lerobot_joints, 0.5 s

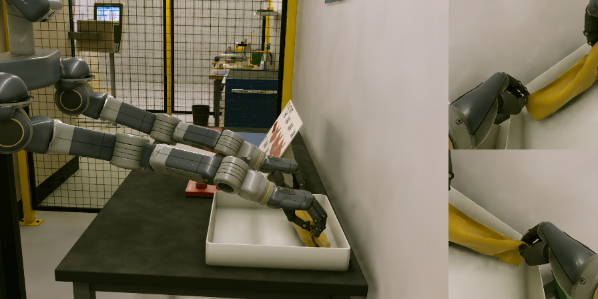R joints -31 73 81 54 -30 -32 -47, 782 -161 71, 44 1 -90, 90 1 44, 0, tips 16 50 119, 20 64 126, 4 62 125, -12 57 122, -27 59 109. L joints 8 71 -73 52 12 -49 63, 767 43 80, 44 1 -90, -90 -1 -44, 0, tips 18 -51 120, 25 -59 126, 4 -50 123, -12 -49 122, -28 -51 110. Torso joints 538. Base. Camera 624 -1196 554, -5 96 -27, 100 6 2
{"right_j1.pos": -31.0, "right_j2.pos": 72.8, "right_j3.pos": 80.7, "right_j4.pos": 54.3, "right_j5.pos": -30.0, "right_j6.pos": -32.5, "right_j7.pos": -46.7, "right_grip.pos": 0, "right_thumb_x.pos": 15.9, "right_thumb_y.pos": 49.7, "right_thumb_z.pos": 119.2, "right_index_x.pos": 19.9, "right_index_y.pos": 63.7, "right_index_z.pos": 125.5, "right_middle_x.pos": 3.7, "right_middle_y.pos": 62.4, "right_middle_z.pos": 124.8, "right_ring_x.pos": -12.0, "right_ring_y.pos": 57.4, "right_ring_z.pos": 121.8, "right_little_x.pos": -27.5, "right_little_y.pos": 59.1, "right_little_z.pos": 109.1, "left_j1.pos": 7.8, "left_j2.pos": 70.6, "left_j3.pos": -72.9, "left_j4.pos": 52.3, "left_j5.pos": 11.7, "left_j6.pos": -48.8, "left_j7.pos": 62.5, "left_grip.pos": 0, "left_thumb_x.pos": 17.9, "left_thumb_y.pos": -50.8, "left_thumb_z.pos": 120.1, "left_index_x.pos": 24.6, "left_index_y.pos": -59.5, "left_index_z.pos": 126.4, "left_middle_x.pos": 4.4, "left_middle_y.pos": -50.2, "left_middle_z.pos": 123.1, "left_ring_x.pos": -12.4, "left_ring_y.pos": -49.1, "left_ring_z.pos": 121.9, "left_little_x.pos": -27.7, "left_little_y.pos": -51.0, "left_little_z.pos": 109.5, "t1.pos": 538.2, "forward.pos": 0.0, "left.pos": 0.0, "turn_left.pos": 0.0}

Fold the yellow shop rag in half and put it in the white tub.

{"right_j1.pos": -34.3, "right_j2.pos": 68.8, "right_j3.pos": 80.6, "right_j4.pos": 60.3, "right_j5.pos": -23.3, "right_j6.pos": -33.8, "right_j7.pos": -50.1, "right_grip.pos": 0, "right_thumb_x.pos": 19.3, "right_thumb_y.pos": 71.5, "right_thumb_z.pos": 106.2, "right_index_x.pos": 20.1, "right_index_y.pos": 41.7, "right_index_z.pos": 117.1, "right_middle_x.pos": 4.2, "right_middle_y.pos": 52.9, "right_middle_z.pos": 120.6, "right_ring_x.pos": -12.1, "right_ring_y.pos": 58.2, "right_ring_z.pos": 121.8, "right_little_x.pos": -27.4, "right_little_y.pos": 59.6, "right_little_z.pos": 109.2, "left_j1.pos": 10.7, "left_j2.pos": 66.3, "left_j3.pos": -74.2, "left_j4.pos": 58.8, "left_j5.pos": 6.1, "left_j6.pos": -51.0, "left_j7.pos": 66.4, "left_grip.pos": 0, "left_thumb_x.pos": 19.9, "left_thumb_y.pos": -74.8, "left_thumb_z.pos": 105.0, "left_index_x.pos": 19.3, "left_index_y.pos": -35.3, "left_index_z.pos": 116.0, "left_middle_x.pos": 4.8, "left_middle_y.pos": -44.2, "left_middle_z.pos": 119.7, "left_ring_x.pos": -12.4, "left_ring_y.pos": -49.0, "left_ring_z.pos": 121.9, "left_little_x.pos": -27.6, "left_little_y.pos": -51.0, "left_little_z.pos": 109.5, "t1.pos": 538.2, "forward.pos": 0.0, "left.pos": 0.0, "turn_left.pos": 0.0}
